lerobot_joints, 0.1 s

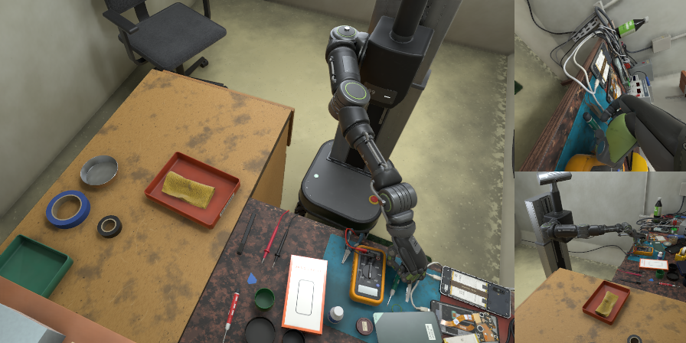R joints 92 -17 77 31 -80 -40 -35, 614 231 17, 43 -11 -89, 26 97 0, 9, tips 18 33 97, 21 68 98, 7 50 70, -12 46 64, -26 44 58. Torso joints 618. Camera 1042 48 924, -49 -26 -83, -46 89 0
{"j1.pos": 91.8, "j2.pos": -17.1, "j3.pos": 76.6, "j4.pos": 31.2, "j5.pos": -80.4, "j6.pos": -40.1, "j7.pos": -35.1, "grip.pos": 11, "thumb_x.pos": 18.1, "thumb_y.pos": 33.4, "thumb_z.pos": 97.2, "index_x.pos": 20.6, "index_y.pos": 67.6, "index_z.pos": 97.6, "middle_x.pos": 6.5, "middle_y.pos": 49.7, "middle_z.pos": 70.3, "ring_x.pos": -11.9, "ring_y.pos": 46.3, "ring_z.pos": 63.6, "little_x.pos": -26.0, "little_y.pos": 43.8, "little_z.pos": 57.9, "t1.pos": 618.3}

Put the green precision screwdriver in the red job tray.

{"j1.pos": 91.8, "j2.pos": -17.2, "j3.pos": 76.7, "j4.pos": 31.1, "j5.pos": -80.3, "j6.pos": -40.1, "j7.pos": -35.2, "grip.pos": 11, "thumb_x.pos": 18.1, "thumb_y.pos": 33.1, "thumb_z.pos": 97.0, "index_x.pos": 20.6, "index_y.pos": 67.0, "index_z.pos": 97.2, "middle_x.pos": 5.7, "middle_y.pos": 49.7, "middle_z.pos": 70.3, "ring_x.pos": -11.9, "ring_y.pos": 46.2, "ring_z.pos": 64.0, "little_x.pos": -25.9, "little_y.pos": 43.8, "little_z.pos": 58.3, "t1.pos": 618.3}
